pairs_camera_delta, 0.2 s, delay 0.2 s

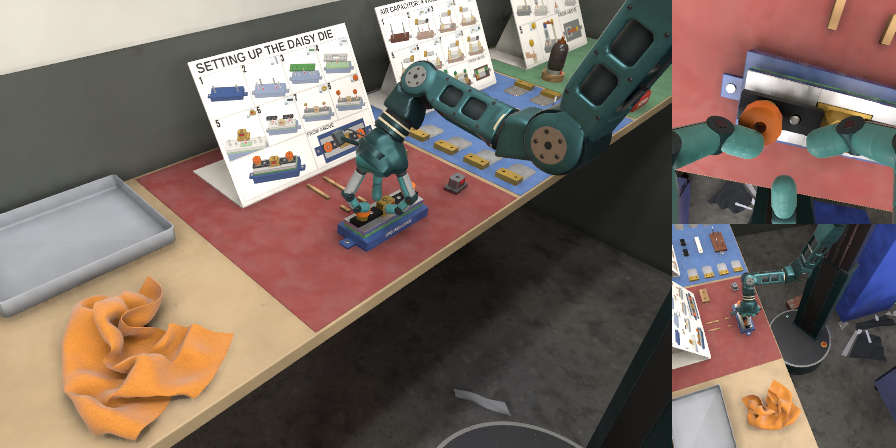R 76 -29 1034, -4 80 59, 89 -24 39, 35, tips 0 -25 136, 23 13 136, -22 13 136. Base. Camera 656, 3 -80 -59

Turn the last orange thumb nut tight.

position x=-20 y=-4 z=+15 rotation rx=+0.0 ry=-2.8 rz=-2.8 grip=+3 thumb thumb_x=+0 thumb_y=-5 thumb_z=+4 index index_x=+0 index_y=+0 index_z=+0 middle middle_x=+0 middle_y=+0 middle_z=+0 | base forward=+0 left=+0 turn_left=+0.0
